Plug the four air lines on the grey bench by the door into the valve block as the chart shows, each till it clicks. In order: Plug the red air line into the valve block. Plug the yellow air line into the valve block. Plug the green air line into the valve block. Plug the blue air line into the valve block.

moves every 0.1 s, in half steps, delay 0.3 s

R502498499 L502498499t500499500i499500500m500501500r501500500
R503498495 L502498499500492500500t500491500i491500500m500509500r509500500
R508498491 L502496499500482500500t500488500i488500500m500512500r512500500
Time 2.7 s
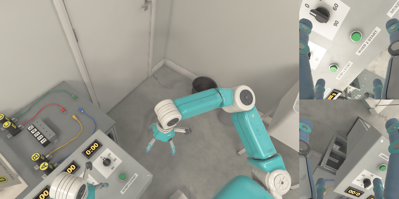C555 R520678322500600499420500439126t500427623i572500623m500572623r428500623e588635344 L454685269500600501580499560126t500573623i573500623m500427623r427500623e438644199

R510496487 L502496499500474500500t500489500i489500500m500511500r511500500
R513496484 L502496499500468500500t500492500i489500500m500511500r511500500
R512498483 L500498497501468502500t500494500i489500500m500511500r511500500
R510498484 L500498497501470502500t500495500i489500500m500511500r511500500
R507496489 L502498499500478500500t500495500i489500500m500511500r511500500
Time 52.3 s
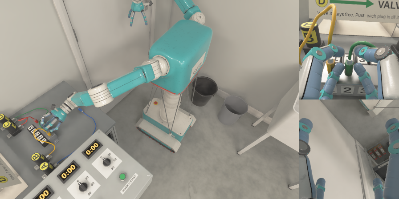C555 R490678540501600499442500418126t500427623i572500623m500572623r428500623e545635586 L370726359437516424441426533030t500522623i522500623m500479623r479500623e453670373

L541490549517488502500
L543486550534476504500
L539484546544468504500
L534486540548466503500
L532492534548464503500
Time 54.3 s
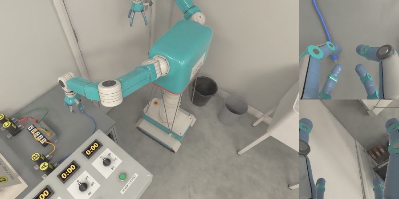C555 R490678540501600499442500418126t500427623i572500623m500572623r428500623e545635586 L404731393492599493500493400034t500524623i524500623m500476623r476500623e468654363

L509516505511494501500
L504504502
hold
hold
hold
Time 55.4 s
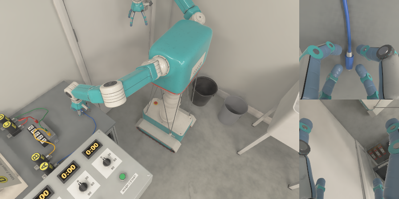C555 R490678540501600499442500418126t500427623i572500623m500572623r428500623e545635586 L407740397491599508510508401034t500524623i524500623m500476623r476500623e470654362

L502506499
L502506499
L502498499
hold
hold
hold
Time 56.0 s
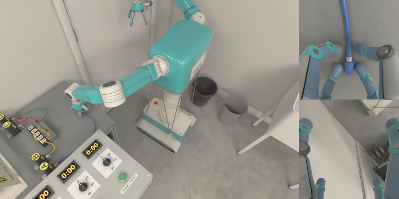C555 R490678540501600499442500418126t500427623i572500623m500572623r428500623e545635586 L408742397491599507510508401034t500523623i523500623m500476623r476500623e469654363

L500498500
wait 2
L502500499t500501500
L502502499t500496500i496500500m500505500r504500500
hold
Lt500496500m500505500r504500500
L500502500t500496500i496500500m500505500r504500500
Lt500496500i496500500m500505500r504500500
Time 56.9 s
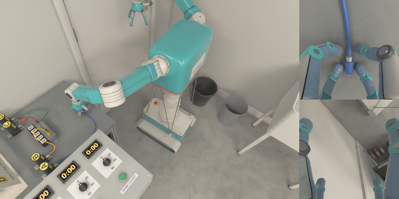C555 R490678540501600499442500418126t500427623i572500623m500572623r428500623e545635586 L408742396491599507509508401029t500521623i521500623m500479623r478500623e469654363

Lt500496500m500505500r504500500
Lt500496500i496500500m500500499r499500500
Lt500496501i496500501r499500500
Lt500496501
Lt500496500i496500500
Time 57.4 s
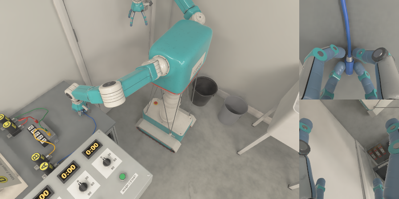C555 R490678540501600499442500418126t500427623i572500623m500572623r428500623e545635586 L407742397491599507509508401019t500515623i517500623m500483624r482500623e469654363

Lt500495500i495500500
Lt500500499i495500500m500499500
Lt500497498i496500498m500504499r505500498
Lt500488493i483500490m500517492r518500492
Lt500480488i474500481m500527484r528500484
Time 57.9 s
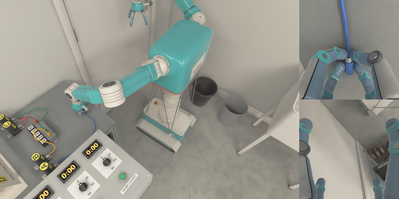C555 R490678540501600499442500418126t500427623i572500623m500572623r428500623e545635586 L408742396491599507509508401016t500511624i512500624m500481623r481500623e469654363

Lt500478485i471500477m500529480r530500480
Lt500479486i472500478m500528481r528500481
Lt500481487i474500480m500526483r526500483
hold
Lt500480486i473500478m500528481r527500481
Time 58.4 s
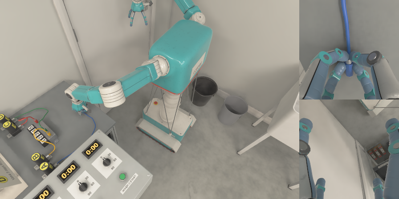C555 R490678540501600499442500418126t500427623i572500623m500572623r428500623e545635586 L408743397491599507509508401010t500508622i509500622m500485622r485500622e469654363

hold
L500492500
L500472500
L496452498493506501500t500484490i478500485m500522487r522500487
L489446493478518497500t500486492i481500487m500520489r519500489
L479450489463526496500
L472456487455530495500i480500487
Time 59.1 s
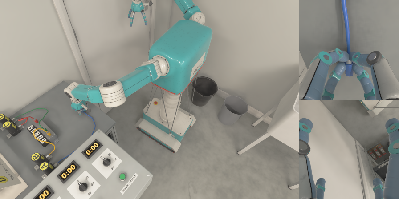C555 R490678540501600499442500418126t500427623i572500623m500572623r428500623e545635586 L407738396491599505508506400010t500508622i509500622m500484622r485500622e470653362

L472462487452532494500t500484490i478500484m500523486r522500487
L473462488452534494500t500482488i475500481m500526483r525500484
L472464487452534494500t500480486i473500479m500528481r527500482
L468468485452534494500
L465472482452534494500
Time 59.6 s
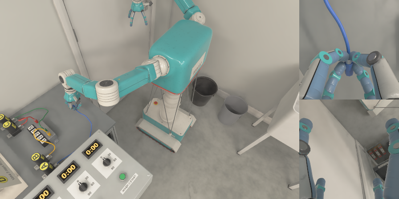C555 R490678540501600499442500418126t500427623i572500623m500572623r428500623e545635586 L400726392492594468479467408011t500508622i509500622m500484622r485500622e461658367

L459478481452534494500t500481487i475500480m500527482r525500483
L454484478452534494500t500486491i481500487m500520488r519500489
L450488476452534494500t500484490i478500485m500523486r522500487
L450490473452536494500
L450490473452536494500
